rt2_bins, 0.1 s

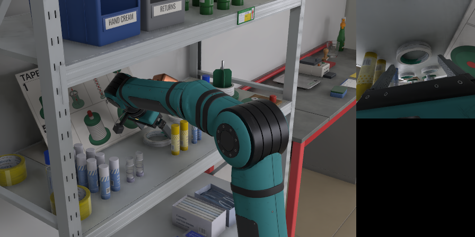R 600 -489 42, -15 -60 -79, 97 -23 0, 110. Base. Camera -65 787 715, 38 -83 -40, -91 -41 0

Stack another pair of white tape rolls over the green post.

0 127 125 124 128 128 128 0 128 128 128
